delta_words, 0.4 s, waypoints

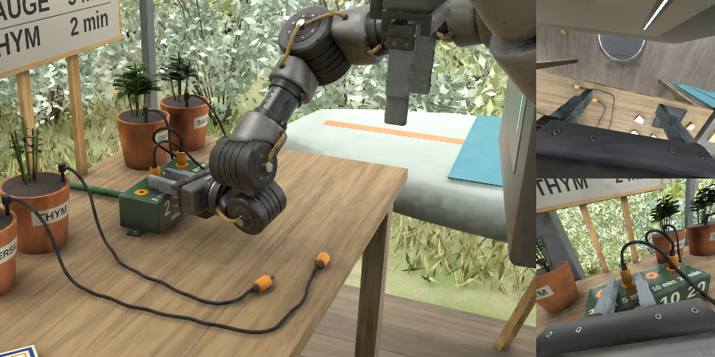R -174 488 1160, -80 4 60, 60 0 80, 31. L 149 202 710, 0 100 0, -38 0 -93, 110. Camera 562, 1 39 92, 100 -2 0

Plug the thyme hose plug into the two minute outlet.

R right 50 up 9 near 78 tipnear 11 ccw 11 tipright 18 L right 1
